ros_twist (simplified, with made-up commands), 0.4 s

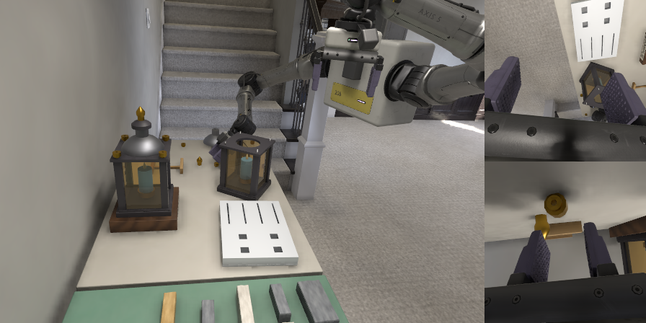R 513 -251 53, 71 -3 -70, 3 100 -1, 42. L 498 382 483, 0 0 -100, 77 -64 0, 94. Base. Camera 950 861 603, -41 -80 -43, -90 42 7

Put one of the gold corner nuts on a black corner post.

right_twist: {linear: {x: 0.012, y: 0.000, z: 0.006}, angular: {x: 0.04, y: 1.34, z: 0.00}}
right_gripper: {position: 0.042}
left_twist: {linear: {x: 0.000, y: 0.000, z: 0.000}, angular: {x: 0.00, y: 0.00, z: 0.00}}
left_gripper: {position: 0.094}
cmd_vel: {linear: {x: 0.000, y: 0.000}, angular: {z: 0.000}}
